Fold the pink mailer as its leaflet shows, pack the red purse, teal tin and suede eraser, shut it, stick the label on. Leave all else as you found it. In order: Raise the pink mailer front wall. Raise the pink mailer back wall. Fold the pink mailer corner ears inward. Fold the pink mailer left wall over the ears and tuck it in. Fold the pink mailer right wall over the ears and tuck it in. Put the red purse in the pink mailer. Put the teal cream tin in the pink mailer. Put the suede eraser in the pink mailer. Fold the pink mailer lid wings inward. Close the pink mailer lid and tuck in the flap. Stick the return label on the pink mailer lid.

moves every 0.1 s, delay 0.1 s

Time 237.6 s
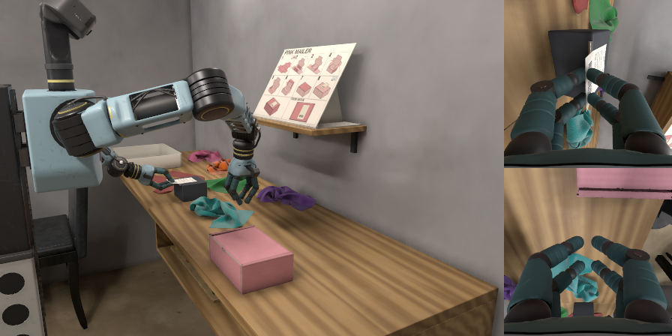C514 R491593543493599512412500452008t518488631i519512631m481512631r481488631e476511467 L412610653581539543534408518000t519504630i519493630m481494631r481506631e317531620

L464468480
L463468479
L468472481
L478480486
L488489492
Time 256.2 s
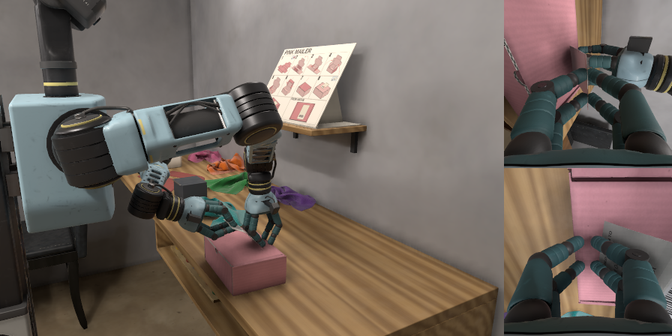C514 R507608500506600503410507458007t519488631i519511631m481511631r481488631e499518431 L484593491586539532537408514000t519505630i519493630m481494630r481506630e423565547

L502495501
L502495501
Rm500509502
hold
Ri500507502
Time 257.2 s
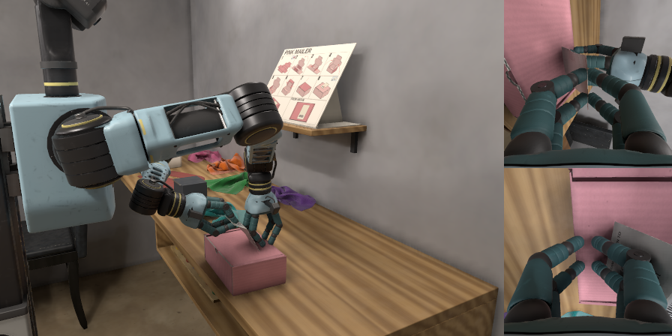C514 R507608500506600503410507458008t519488631i519512631m481512631r481488631e499518431 L485591491586539532537408514000t519505630i519493630m481494630r481506630e423564548

hold
hold
Ri500507503
hold
hold
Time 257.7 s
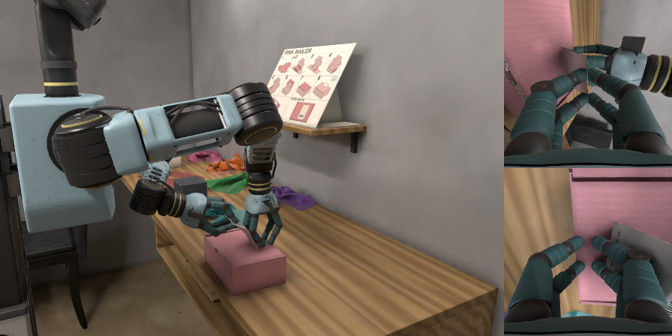C514 R507608500506600503410507458008t519488631i519512631m481512631r481488631e499518431 L485591491586539532536408514000t519505630i519493630m481494630r481506630e423564548

R500499499500502501500
R501488500499504502500m500507503
R501476500499508503500i500507503m500507503
R501466500498511504500i500503501m500503501e498485498
R500467500498511504500i500496498m500496498
R501475500498508504500i500495498m500494498
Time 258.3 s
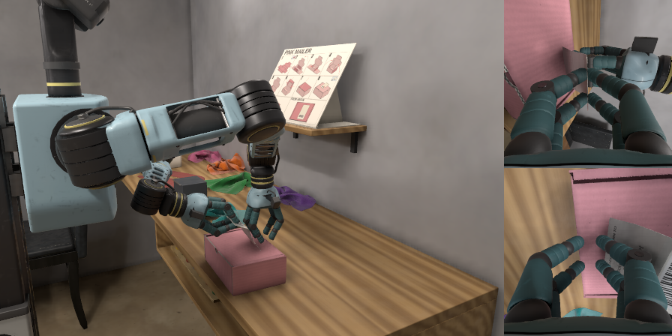C514 R507603500504600502407504464014t519488631i519518634m481518634r481488631e499516430 L486592491586539532537408514000t519505630i519493630m481494630r481506630e423564548

R500486500499505503500i500495498 Lt500491496i500514493m500516491
Rm500497499
hold
hold
hold
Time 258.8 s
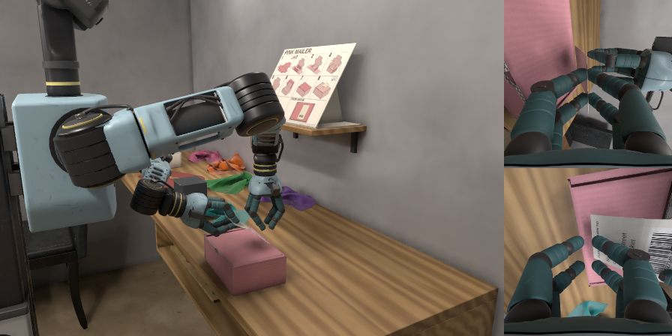C514 R508597500500600500404500471008t519488631i519512631m481513631r481488631e499513429 L486592491586539532537408514000t519505630i519493630m481494630r481506630e423564548

R499500500500502500500 L501503499500498500500
R499501500500504500500 L503506499500496500500
R499502500500505500500 L504508500500494500500
R498503500500505500500 L504509500500494500500
R498502500500506500500 L502509499500495500500
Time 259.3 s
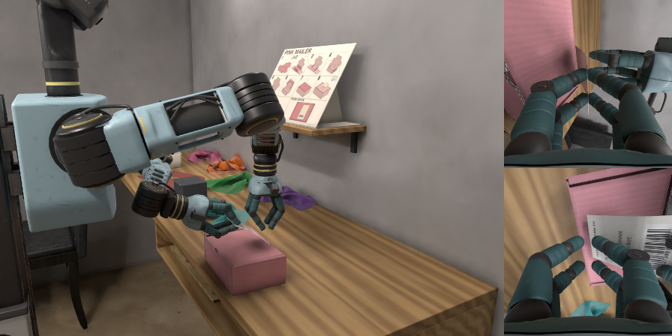C514 R508597500500600500403500474008t519488631i519512631m481512631r481488631e499514430 L487593491585539535536408515000t519505630i519493630m481495630r481506630e424565546

R498502500500506499500 L500509498
R497503499500505499500 L497510498
R496505498500504500500 L494511497
R494508498500503500500 L493513497
R493510497 L493513497
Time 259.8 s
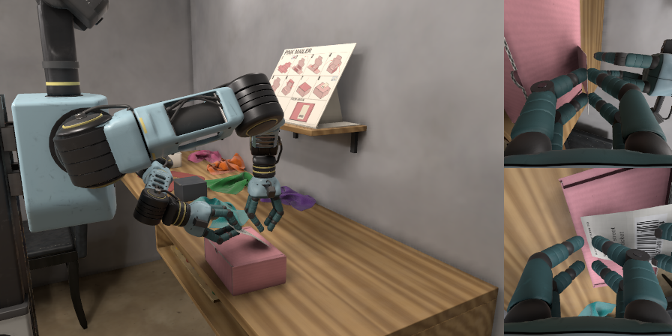C514 R507598500500600500402500480008t519488631i519512631m481512631r481488631e499514430 L487596491583539539535408516000t519505630i519493630m481495630r481506630e424568543

R492512496 L493513497
R491513495 L493513497
R490514495 L494512497
R490514495 L495511497
R492514496e499502502 L496509498
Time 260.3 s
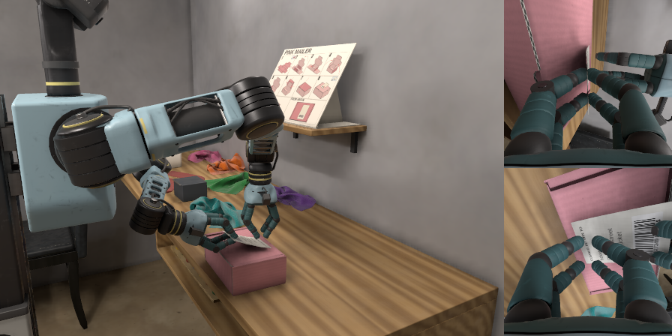C514 R504602499500600500402500483008t519488631i519512631m481512631r481488631e499515430 L484602490583539539535408516000t519505630i519493630m481495630r481506630e423570542

R493514497e499504503
R496513498 L498503499
R497513498 L499501499
R499510499
hold
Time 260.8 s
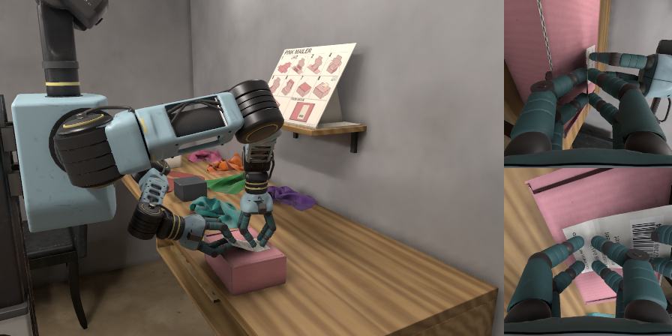C514 R502608498500600500402500483007t519488631i519511631m481512631r481488631e499517431 L483604490583539539536408516000t519505630i519493630m481494630r481506630e423571542

hold
Rr500500501
Rt500499501i500501500m500499500
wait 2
Rt500498501 Lt500495498i500507497m500508497r500493497
Rm500498500r500499501 Lt500499500i500499500m500500501r500501500
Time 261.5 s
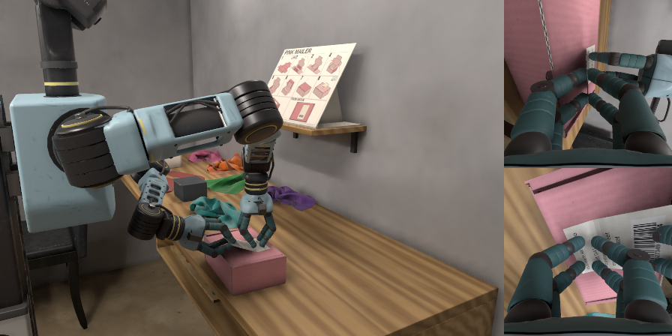C514 R502608498501600500402501483007t519489631i519512631m481513631r481488630e499517431 L483605489583539539536408516000t519505630i519493630m481494630r481506630e423571542

Rr500499502 Lt500502500i500498500m500498500r500502500
Lt500504500i500496500m500496499r500504500
Rt500497501 Lt500511500i500491500m500490499r500509500
Rm500498500 Lt500510500i500489500m500490500r500509500
Li500489500m500494500
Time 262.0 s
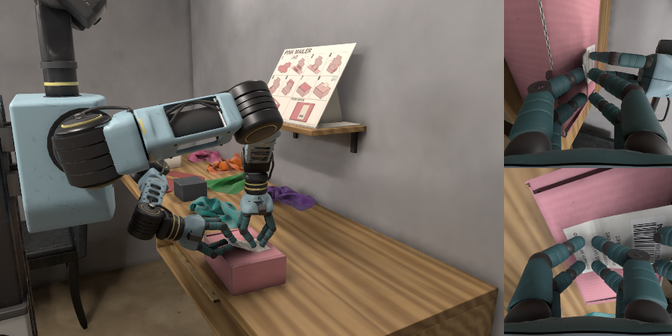C514 R502608498501600501402501483007t519489631i519512631m481512631r481489631e499517431 L483604489583539539536408516005t519510631i519489631m481490630r481510631e423571542

Rt500497502r500498502 Li500492500m500497501r500503500
Rt500496502 Li500495500
hold
hold
Rm500501500r500497502 Li500500501
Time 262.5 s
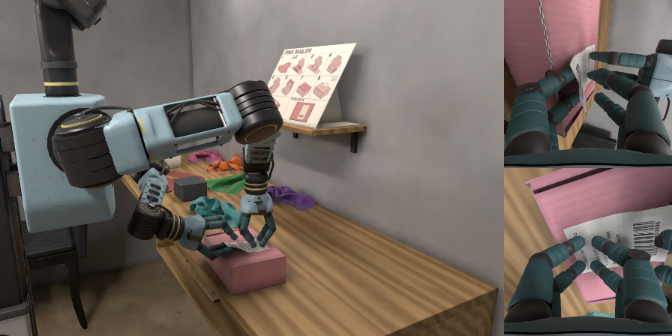C514 R502608498501600501401501483007t519489631i519512631m481511631r481489631e499517431 L483604489583539539536408516022t519517631i519478631m481482631r481517631e423571542

Lm500501500
Rt500495502 Li500501501
Li500502500
hold
Rt499494502r500496502 Li500502500
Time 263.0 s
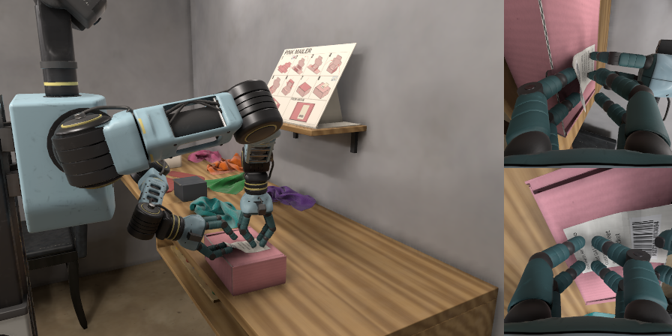C514 R502608498501600501401501483007t519489631i519512631m481511631r481489631e499517431 L483604489583539539536408516021t519517631i519479631m481483631r481517631e423571542

L499499500
L498498499
Rr500496503 L496497498i500501500
Rt500494502 L495497498
L493498497
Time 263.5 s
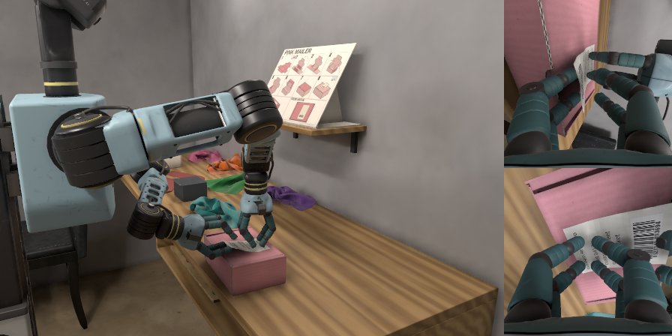C514 R502608498501600500401501483007t518488631i519512631m481512631r481489631e499517431 L483604489583539539535408516020t519517631i519480632m481483631r481517631e423571542

L491498497i500502499
R499500500500500500500 L500500501i500503498
Rr500494503
Li500503498
Rr500494502 Li500502499
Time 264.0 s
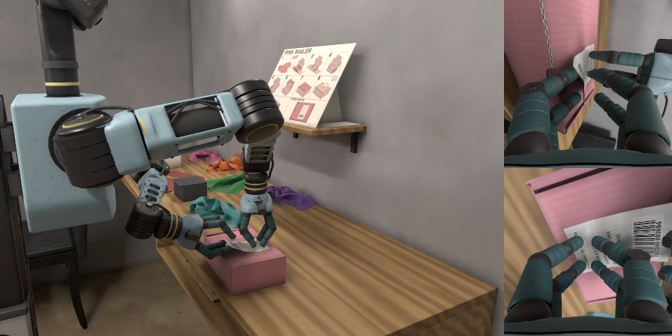C514 R502608498501600501401501483010t518486632i519512631m481512631r481489632e499517430 L482604489584539539535408516019t519517631i519482631m481483631r481517631e423571542

Rt500498500r500494501
hold
Rt500499500
Rt500501500r500495501 Li500499500
hold
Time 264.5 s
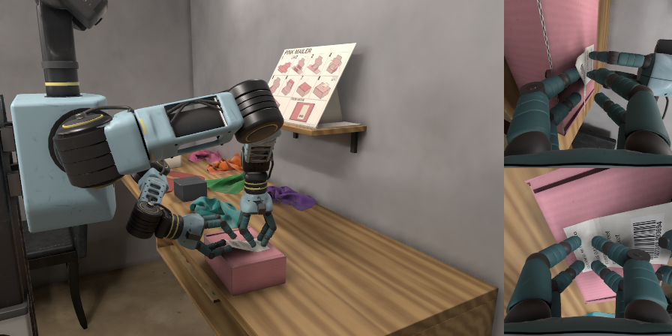C514 R502608498501600501401501483012t518484632i519512631m481512631r481487632e499517430 L483604489583539539536408516017t519517631i519483630m481483631r481517631e423571542

R500502499t500502499 L499499499i500499501
R499505499500500499500r500497500 Li500499501
R499508498501500498500t501502499
R498510498t500502500
R498512497501500498500t500502499i500498499m500497499r500501499 L500500500
